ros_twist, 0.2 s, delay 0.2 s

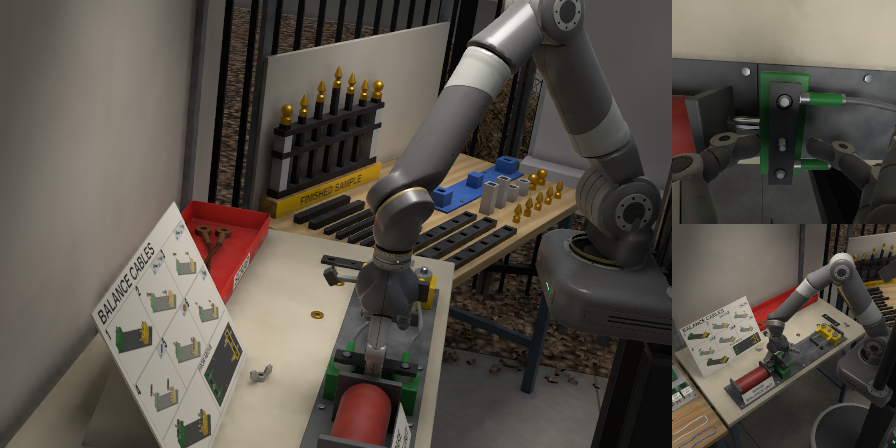R 452 264 923, -1 -3 -100, -10 -99 3, 48, tips 0 -37 158, 30 125 157, 0 35 160, -30 120 161. Camera 548 1756 1751, 0 -93 -38, -99 -5 13

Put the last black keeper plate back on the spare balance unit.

twist: {linear: {x: 0.010, y: -0.138, z: 0.065}, angular: {x: 0.00, y: 0.00, z: 0.00}}
gripper: {position: 0.048}
thumb: {thumb_x: 0.000, thumb_y: 0.000, thumb_z: 0.000}
index: {index_x: 0.000, index_y: 0.000, index_z: 0.000}
middle: {middle_x: 0.000, middle_y: 0.000, middle_z: 0.000}
ring: {ring_x: 0.000, ring_y: -0.007, ring_z: 0.006}
